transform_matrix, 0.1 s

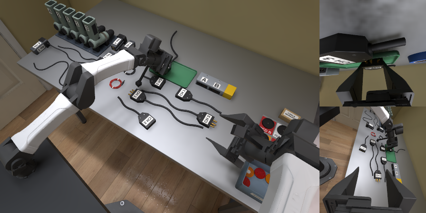R 532 -109 1030, 10 79 -60, 93 14 34, 75. L 746 296 802, 75 -1 -66, 1 100 0, 54. Camera 248 -155 1536, 38 36 -85, 68 -73 -1
right matrix: -0.353 0.930 0.103 0.532 0.596 0.138 0.791 -0.109 0.722 0.341 -0.603 1.030; gripper: 0.075
left matrix: -0.658 0.007 0.753 0.746 0.004 1.000 -0.005 0.296 -0.753 0.000 -0.658 0.802; gripper: 0.054

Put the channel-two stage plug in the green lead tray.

right matrix: -0.352 0.930 0.105 0.532 0.597 0.137 0.791 -0.109 0.721 0.341 -0.603 1.029
left gripper: 0.075
